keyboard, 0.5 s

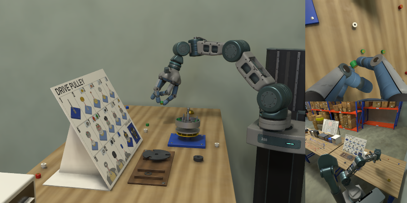R 46 346 1671, -35 92 -19, -42 3 91, 53, tips 0 29 121, 14 0 159, 0 100 154, -18 0 159. Base. Camera 473, 0 21 98, 100 -1 0

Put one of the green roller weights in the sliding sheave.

> d79 r17 s110 k14 q3 l7 x1
